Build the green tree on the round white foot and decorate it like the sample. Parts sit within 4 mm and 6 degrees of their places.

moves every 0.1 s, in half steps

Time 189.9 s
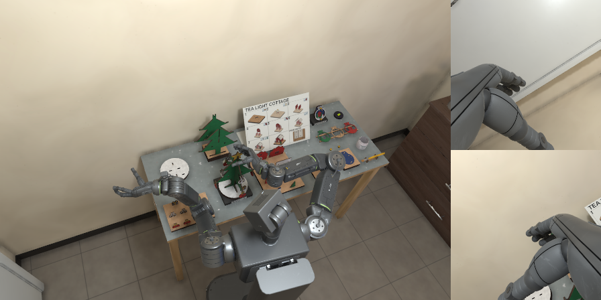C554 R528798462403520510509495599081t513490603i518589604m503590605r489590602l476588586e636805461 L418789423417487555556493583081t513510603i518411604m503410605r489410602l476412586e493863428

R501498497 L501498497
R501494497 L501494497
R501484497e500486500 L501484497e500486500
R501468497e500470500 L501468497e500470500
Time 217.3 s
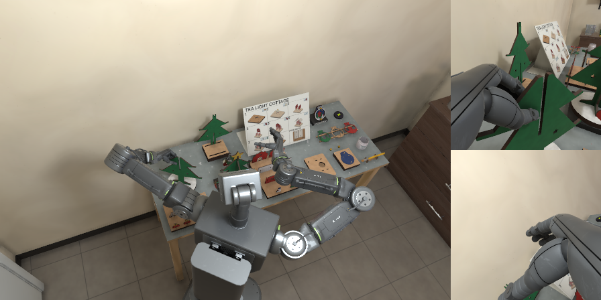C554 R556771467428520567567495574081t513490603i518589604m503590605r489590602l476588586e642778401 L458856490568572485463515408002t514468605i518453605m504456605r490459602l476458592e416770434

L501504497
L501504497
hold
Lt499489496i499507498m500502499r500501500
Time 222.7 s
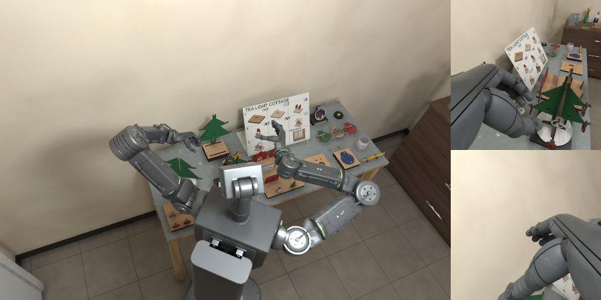C554 R556758467428520567567495574081t513490603i518589604m503590605r489590602l476588586e641766401 L485810480557576470454499411027t513480605i518441606m504441605r490441602l477439592e433727421

R501462497e501458502 L501464497e494460510
hold
hold
hold
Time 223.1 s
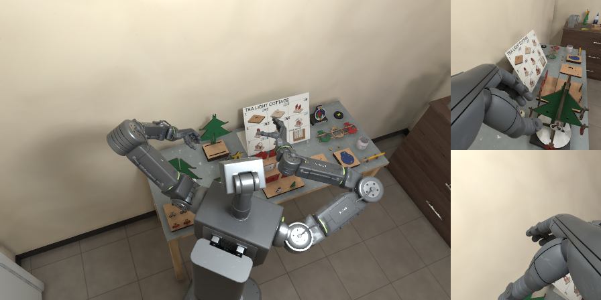C554 R556753467428520567567495574081t513490603i518589604m503590605r489590602l476588586e642760401 L485805480557576470454499411027t513480605i518441606m504441605r490441602l477439592e432722422

hold
hold
B501499504
B502497511
B503494520
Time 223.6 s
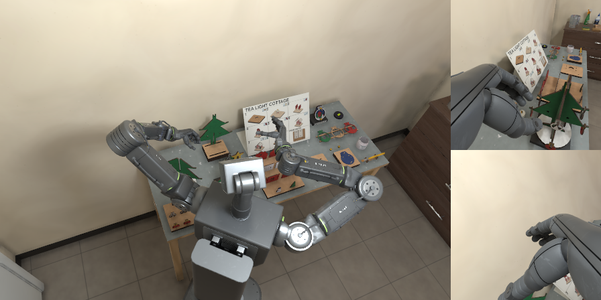C554 R555753468427520566566495575081t513490603i518589604m503590605r489590602l476588586e642760403 L484805480558576471456499410027t513480605i518441606m504441605r490441602l477439592e432722421

B504492528
B505490536
B507488543
B508486551
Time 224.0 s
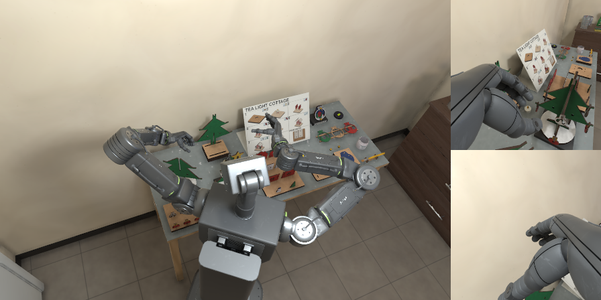C554 R549753471421520558558495581081t513490603i518589604m503590605r489590602l476588586e642760415 L477805475560576477465499406027t513480605i518441606m504441605r490441602l477439592e431722412

B509485557
B510483563
B512482568
B512481572
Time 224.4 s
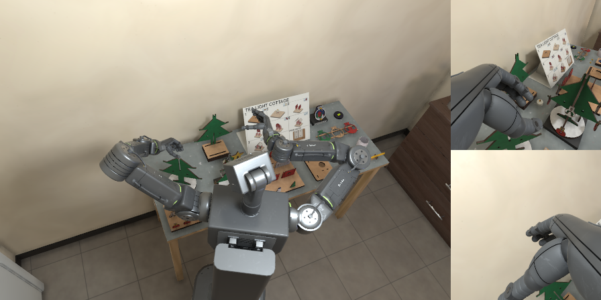C554 R537753476412520542542495591081t513490603i518589604m503590605r489590602l476588586e639760438 L465805467564576489483499401027t513480605i518441606m504441605r490441602l477439592e432722395

B513480576
B513478579
B514478581
B514478583
